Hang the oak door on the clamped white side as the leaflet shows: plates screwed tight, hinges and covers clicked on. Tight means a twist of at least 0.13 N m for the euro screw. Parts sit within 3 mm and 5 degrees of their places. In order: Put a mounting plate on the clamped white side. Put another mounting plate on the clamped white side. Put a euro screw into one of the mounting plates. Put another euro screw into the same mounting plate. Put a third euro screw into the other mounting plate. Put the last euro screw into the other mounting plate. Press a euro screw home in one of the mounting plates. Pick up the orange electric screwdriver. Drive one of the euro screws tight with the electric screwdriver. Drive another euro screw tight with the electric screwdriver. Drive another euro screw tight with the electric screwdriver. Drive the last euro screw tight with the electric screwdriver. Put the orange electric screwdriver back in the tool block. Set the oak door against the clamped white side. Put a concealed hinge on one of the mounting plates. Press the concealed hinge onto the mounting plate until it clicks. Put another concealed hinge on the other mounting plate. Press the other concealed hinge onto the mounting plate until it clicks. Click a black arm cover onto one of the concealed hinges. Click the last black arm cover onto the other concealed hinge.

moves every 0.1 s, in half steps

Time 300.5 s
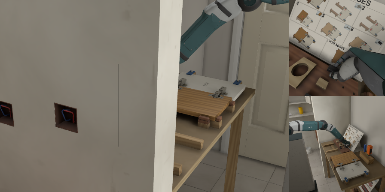C524 R488696641485594470411500546011t515529624i515566625m507544574e586586642

Rt500504500
Rt500500499i500499500
Rt500508498i501492498m500500499
Rt501516495i503484495m500500497
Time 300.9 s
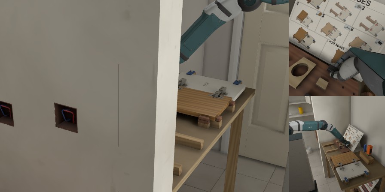C524 R488696641485594470411500546009t515531624i515564626m507544574e586585642

Rt502522493i504478492
R500492500t502520493m500500497
R502486499t501510496i501491496m500500497
R500482500t500502500i500498500m500500497
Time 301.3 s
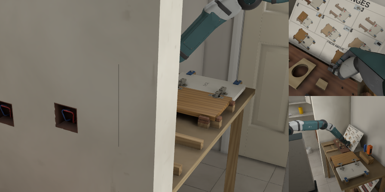C524 R488694641484594470411500546000t516542621i517552622m507544570e586584642

R500478500t499494503i498505503m499500504
R500466500t499496503i499505503
R502474499t500499502i500502502m500500504
Rt500503501i500498501
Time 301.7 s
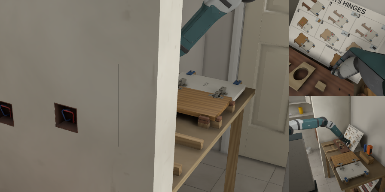C524 R488689641484594470411500546000t515538624i516557625m506544574e585577642

Rt500505500i500496500
R500500500t500501500i500498500
R507492515502500499500t500484500i499514500
R516480537504500499500
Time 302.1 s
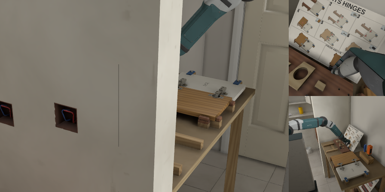C524 R489688642485594471411500546000t515538625i516557626m506544574e585576643

R519476544505502496500
R516480537
R511486526504500499500
R507492516
